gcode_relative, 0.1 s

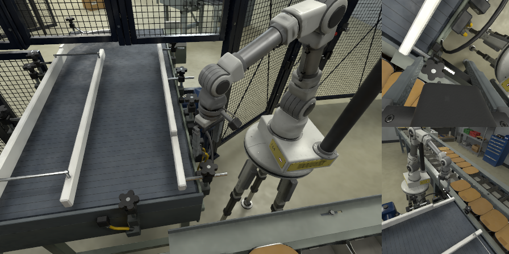R 421 150 1224, 0 -1 -100, -86 -52 1, 80. Camera 566 585 1753, -15 -69 -70, -98 17 3

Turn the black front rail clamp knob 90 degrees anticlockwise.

G91 G1 X0.0 Y12.6 Z-9.9 A0.0 B-0.2 C-2.7 S79.9
